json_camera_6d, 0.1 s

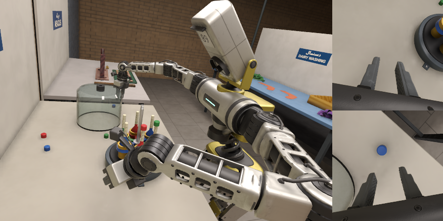R -305 -87 1349, -21 89 40, 37 -31 88, 42. L -141 180 554, -58 45 68, 68 -18 71, 30. Base. Camera 571, 16 -91 -39
{"right": {"position": [-0.305, -0.087, 1.349], "rotation": [-0.904, -0.337, 0.263, 0.370, -0.306, 0.878], "gripper": 0.042}, "left": {"position": [-0.141, 0.180, 0.554], "rotation": [-0.443, -0.873, 0.205, 0.682, -0.180, 0.709], "gripper": 0.030}, "base": [0.000, 0.000, 0.000]}

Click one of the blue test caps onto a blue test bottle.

{"right": {"position": [-0.338, -0.074, 1.363], "rotation": [-0.902, -0.356, 0.246, 0.361, -0.307, 0.880], "gripper": 0.042}, "left": {"position": [-0.141, 0.180, 0.554], "rotation": [-0.442, -0.874, 0.204, 0.683, -0.181, 0.708], "gripper": 0.030}, "base": [0.000, 0.000, 0.000]}
